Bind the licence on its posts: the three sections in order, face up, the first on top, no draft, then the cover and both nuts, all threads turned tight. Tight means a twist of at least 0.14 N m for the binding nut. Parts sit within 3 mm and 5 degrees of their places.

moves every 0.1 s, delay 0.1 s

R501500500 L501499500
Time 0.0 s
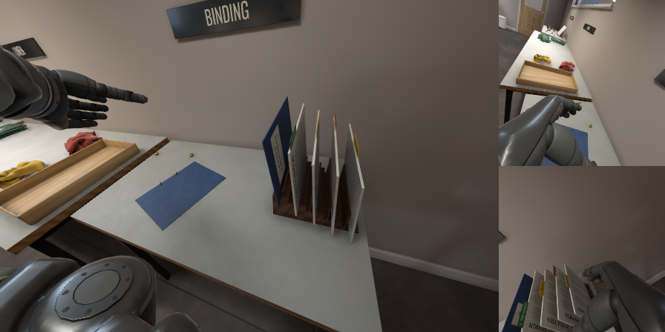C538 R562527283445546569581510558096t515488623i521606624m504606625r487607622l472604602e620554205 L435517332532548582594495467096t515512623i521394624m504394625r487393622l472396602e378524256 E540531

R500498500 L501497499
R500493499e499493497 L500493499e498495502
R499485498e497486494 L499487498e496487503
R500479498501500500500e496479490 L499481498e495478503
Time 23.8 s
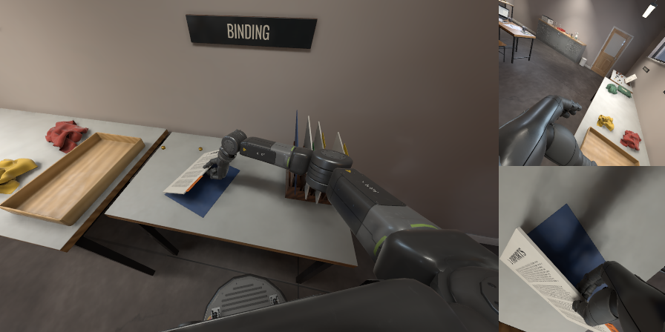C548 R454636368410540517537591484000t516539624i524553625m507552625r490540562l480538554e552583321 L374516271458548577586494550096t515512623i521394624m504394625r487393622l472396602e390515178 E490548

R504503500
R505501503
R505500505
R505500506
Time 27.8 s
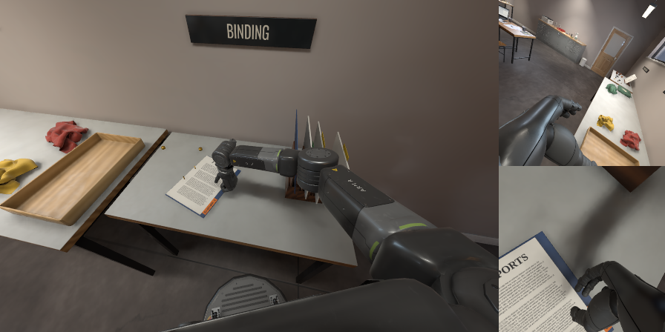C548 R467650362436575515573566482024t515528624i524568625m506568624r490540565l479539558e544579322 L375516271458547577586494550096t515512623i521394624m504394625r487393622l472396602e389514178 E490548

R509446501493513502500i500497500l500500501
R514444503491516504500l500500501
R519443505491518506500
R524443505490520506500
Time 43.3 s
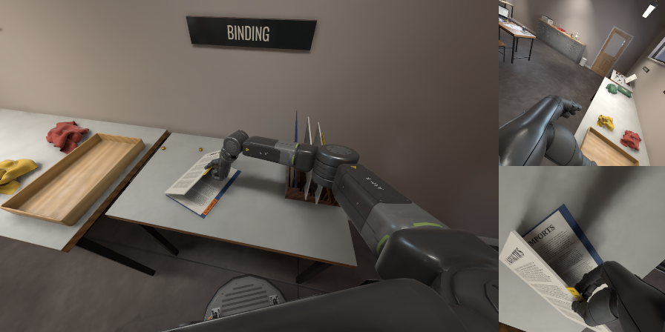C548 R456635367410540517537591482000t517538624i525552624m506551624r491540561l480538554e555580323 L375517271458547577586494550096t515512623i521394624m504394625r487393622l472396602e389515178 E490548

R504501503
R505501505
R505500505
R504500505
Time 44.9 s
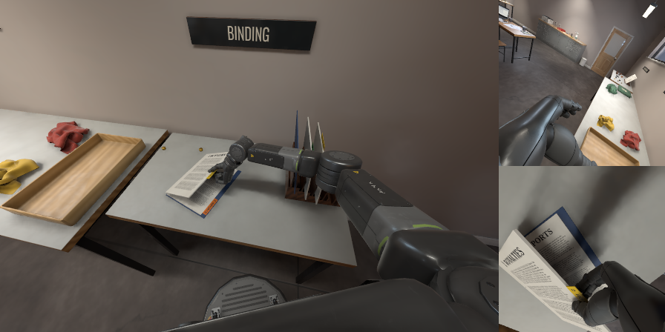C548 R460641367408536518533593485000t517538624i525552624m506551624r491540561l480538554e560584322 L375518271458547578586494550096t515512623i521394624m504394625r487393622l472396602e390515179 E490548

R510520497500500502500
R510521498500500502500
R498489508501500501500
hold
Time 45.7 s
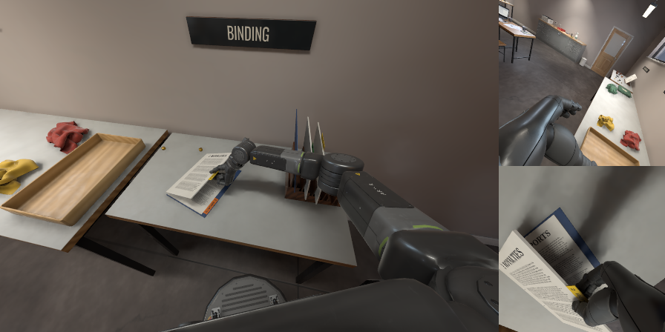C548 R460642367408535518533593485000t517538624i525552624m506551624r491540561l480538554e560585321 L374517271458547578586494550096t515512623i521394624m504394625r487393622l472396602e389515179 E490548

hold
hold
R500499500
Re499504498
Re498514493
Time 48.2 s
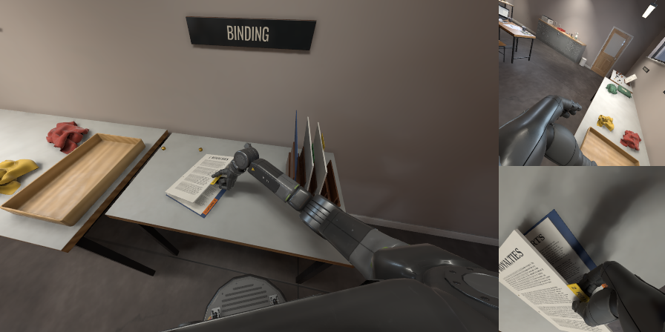C548 R462648365408534519531594485000t517538624i525552624m506551624r491540561l480538554e551610303 L374517271458547577586494550096t515512623i521394624m504394625r487393622l472396602e389515178 E490548

hold
R500504500500500495500t502522491i497490496m499489494l499500500
R500509501500499489500t500502500i500499500m500499500l499500500
R499515501501498481500t500499500i500501500m500501500l501500500
R499518501501498476500t499498500i499501500m498501500l501500500
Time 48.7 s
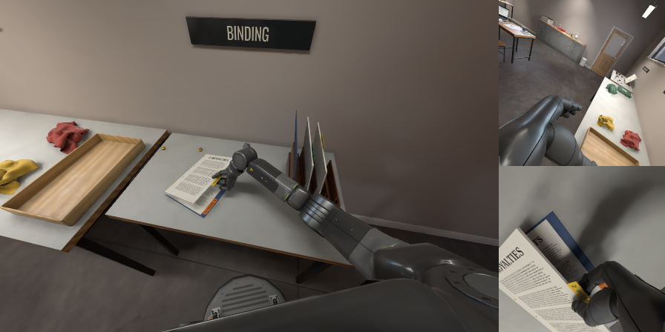C548 R462650365411542518540591486001t517537624i527553625m508552625r491540561l479538554e548608306 L374517271458547578586494550096t515512623i521394624m504394625r487393622l472396602e389515178 E490548

R499520501499499475500t499498499i499502499m499501499e471476516
R501519500497500478500t500498499i500501499m499502499e469476513
R508513497497500484500t499493499i500507499m500510499r500500502l500500501e483487506
R516507492498500491500t499492500i500509500m500512499l500500502e502500500
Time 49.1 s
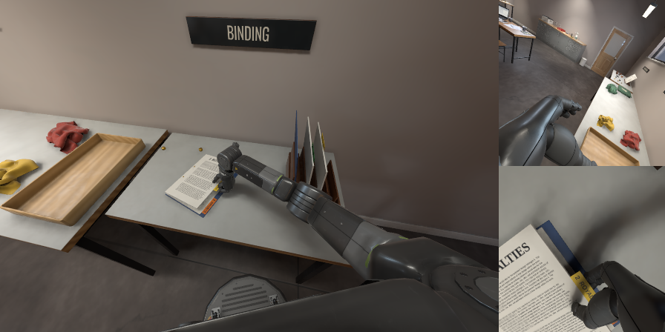C548 R462659365428567516566574485007t517534624i526556625m507555625r491540561l479538555e538601310 L374517271458548577586494550096t515512623i521394624m504394625r487393622l472396602e389515178 E490548

R522503489t498495501i497510501m500509501l500501504
R522499489500500498500t499499501i497507500m499503501r500500502
R517487491499500496500i497503500
R510474494499500495500i498500500r499500502l500500501
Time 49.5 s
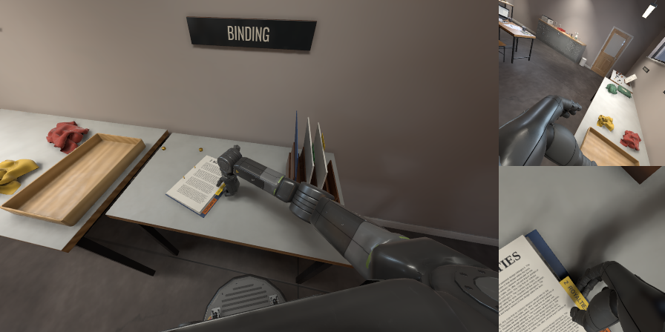C548 R470660361432572515570570484024t515528624i524568625m506566625r491540564l479539558e546603309 L375517271458547577586494550096t515512623i521394624m504394625r487393622l472396602e389515178 E490548

R505469497499500495500t500501500i500497500m500499500l500500501
R502476499499500496500i501496500
R501486500499500497500r500500501
hold
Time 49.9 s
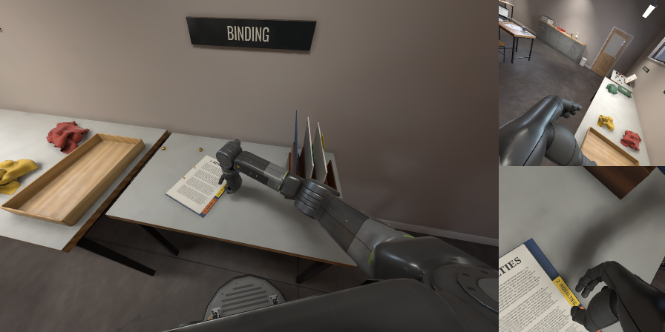C548 R472650360437576515574565483021t515529624i523565625m506564625r490540565l479539559e546600312 L374518271458547578586494550096t515512623i521394624m504394625r487393622l472396602e389515178 E490548

R501499500
hold
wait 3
R500500500
hold
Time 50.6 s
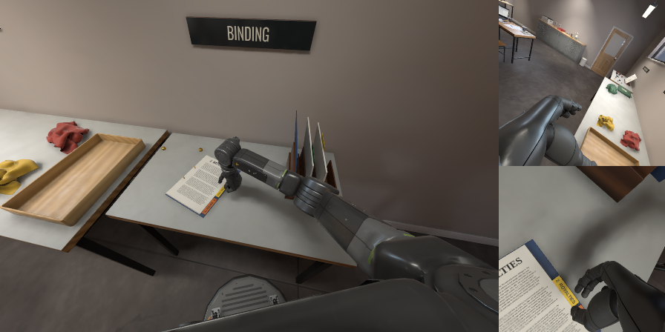C548 R472650359437577514575564483020t515529624i524564625m506564625r490540566l479539559e546599312 L374518271458547577586494550096t515512623i521394624m504394625r487393622l472396602e389515178 E490548

hold
R501500501
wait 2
B501503498
B502512492
B505525483
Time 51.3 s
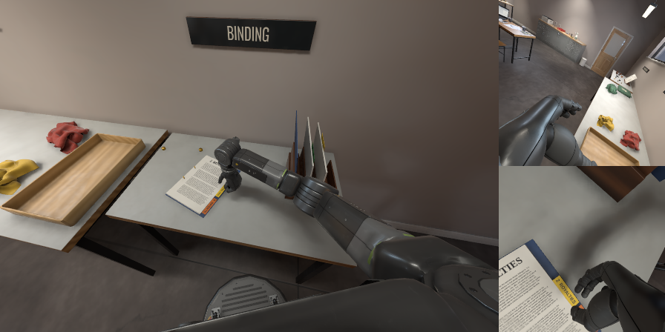C548 R471650359437577514575564483020t515529624i524564625m506564625r490540566l479539559e544599312 L374517271458547577586494550096t515512623i521394624m504394625r487393622l472396602e387515179 E490548

B508537474
B511546468
R495501501 B512551465
B513552464
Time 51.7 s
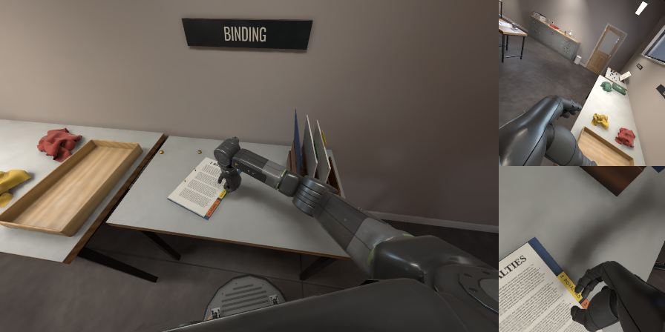C548 R471650360437577514575564483020t515529624i524564625m506564625r490540566l479539559e542599312 L374517271458547578586494550096t515512623i521394624m504394625r487393622l472396602e384516180 E490548

B512548466
B510542470
B507533477
B505521485
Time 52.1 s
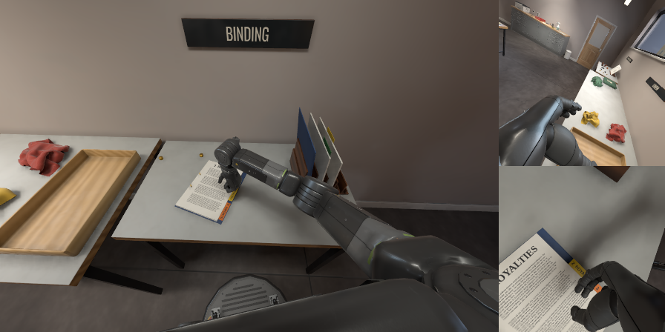C548 R473650359438577514575564483020t515529624i524564625m506564625r490540566l479539559e547599312 L375518271458548578586494550096t515512623i521394624m504394625r487393622l472396602e389514179 E490548

hold
hold
hold
hold
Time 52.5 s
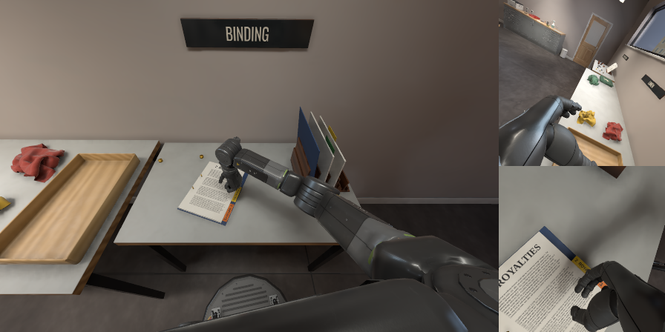C548 R473650360437577514575564483020t515529624i524564625m506564625r490540566l479539559e547599312 L376517271458548577586495550096t515512623i521394624m504394625r487393622l472396602e390514178 E490548

hold
hold
hold
hold
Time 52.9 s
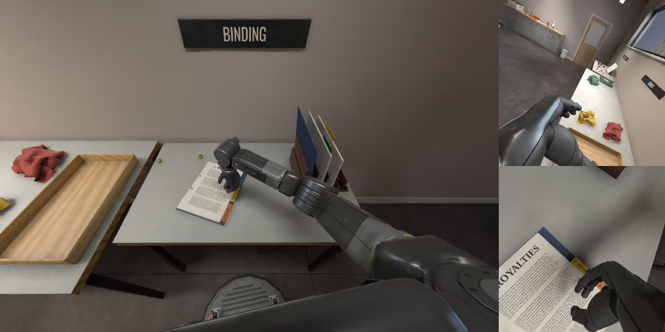C548 R471650359437577514575564483020t515529624i524564625m506564625r490540566l479539559e546599312 L374518271458548577586494550096t515512623i521394624m504394625r487393622l472396602e389515178 E490548

hold
hold
hold
R508494503499504501500
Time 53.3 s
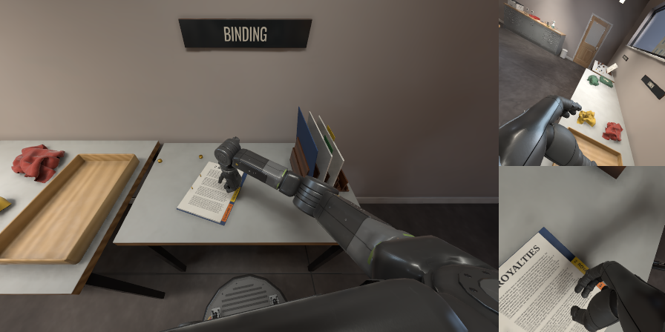C548 R472650359437577514575564483020t515529624i524564625m506564625r490540566l479539559e545599312 L374517271458547577586494550096t515512623i521394624m504394625r487393622l472396602e389515178 E490548

R515487506497508503500e516495505
R525476510495515506500e525491508
R529467513493521508500e529486510
R529461515491525509500e528484510
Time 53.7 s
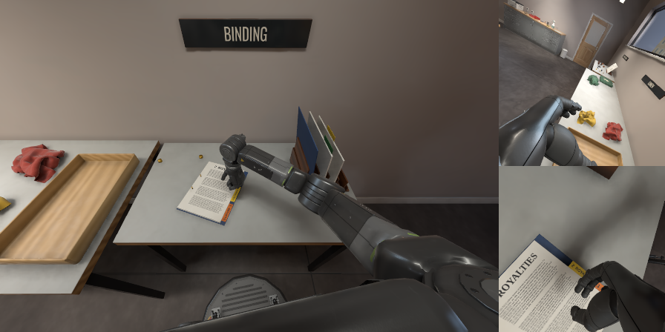C548 R478644362436574520568567470020t515529624i524564625m506564625r490540566l479539559e554597315 L374518271458547578586494550096t515512623i521394624m504394625r487393622l472396602e389515178 E490548

R526459516489527510500
R522458516488527510500
R520458515488527510500
R520458515488527510500
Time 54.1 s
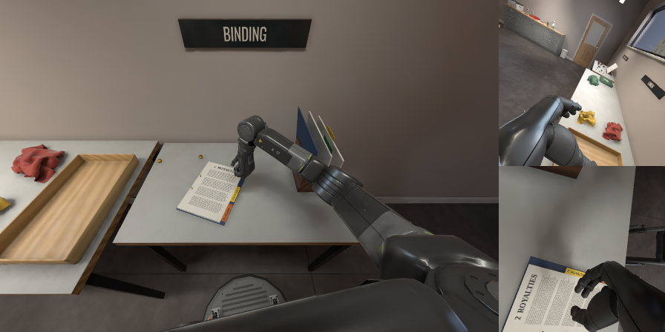C548 R487628368436570533543568440020t515529624i524564625m506564625r490540566l479539559e561592317 L374518271458548577586494550096t515512623i521394624m504394625r487393622l472396602e389515178 E490548

R521459514487526511500
R522460514486526511500
R523462514486526510500
R524463514486526510500
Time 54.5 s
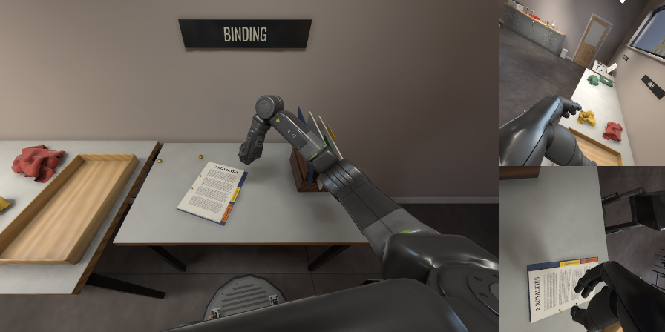C548 R495612374440568543508558419020t515529624i524564625m506564625r490540566l479539559e565588319 L374517271458547578586494550096t515512623i521394624m504394625r487393622l472396602e389515178 E490548

R526464513486526509500
R528465512486526509500e518488502
R531466512485526509500e520486502
R534468512484525509500
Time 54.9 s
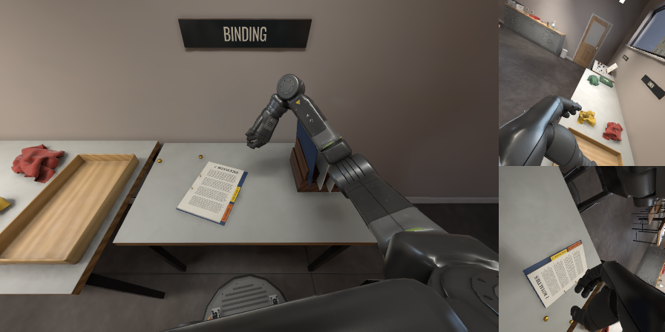C548 R506598379448570550471541413020t515529624i524564625m506564625r490540566l479539559e572583319 L374518271458548577586494550096t515512623i521394624m504394625r487393622l472396602e389515178 E490548

R536469512484525509500
R540472511484526508500
R543475510484526507500
R547477510483525507500
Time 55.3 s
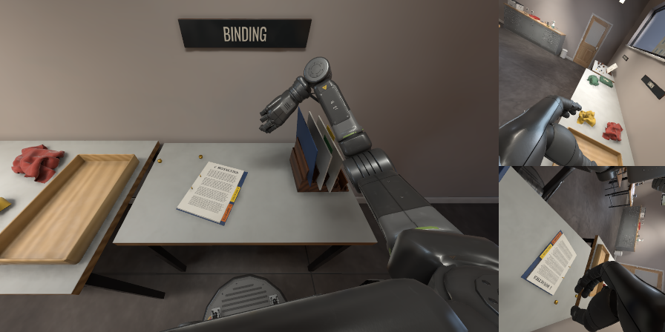C548 R520586384457575550439517423020t515529624i524564625m506564625r490540566l479539559e579579319 L374518271458547577586494550096t515512623i521394624m504394625r487393622l472396602e389515178 E490548

R551480510483525506500
R554485509483525505500
R556490507483524504500
R557495506484523503500e520492493
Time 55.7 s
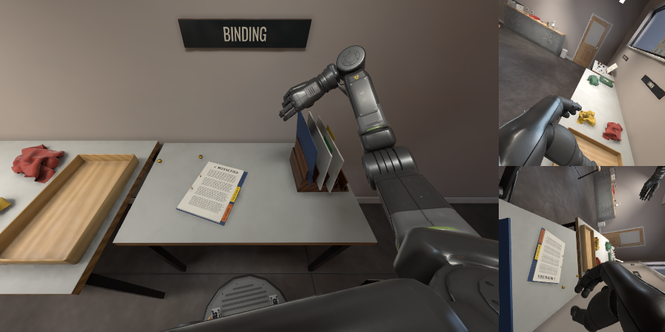C548 R541580387467583544416496446020t515529624i524564625m506564625r490540566l479539559e588575317 L374517271458547577586494550096t515512623i521394624m504394625r487393622l472396602e389515178 E490548

R556501505484523502500
R550509504485521500500
R544515503486519499500
R530518503489515498500
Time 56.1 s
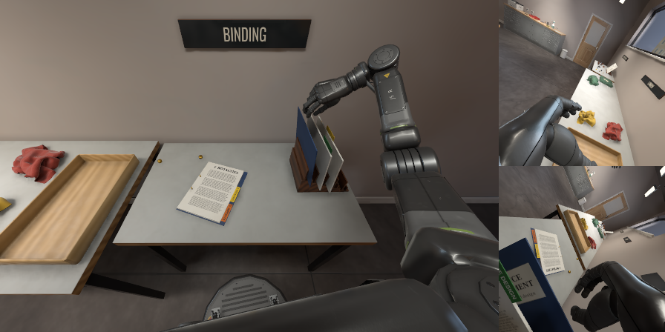C548 R562582388477591534404485476020t515529624i524564625m506564625r490540566l479539559e595573314 L374518271458547578586494550096t515512623i521394624m504394625r487393622l472396602e388515178 E490548

R517517502493511499500
R506511501496506499500
hold
hold
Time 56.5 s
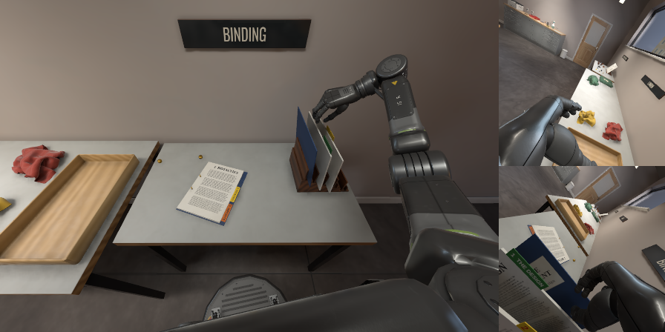C548 R569587389482594528402484490020t515529624i524564625m506564625r490540566l479539559e596574312 L374518271458547577586494550096t515512623i521394624m504394625r487393622l472396602e388515178 E490548

hold
hold
R500508500
R501517501
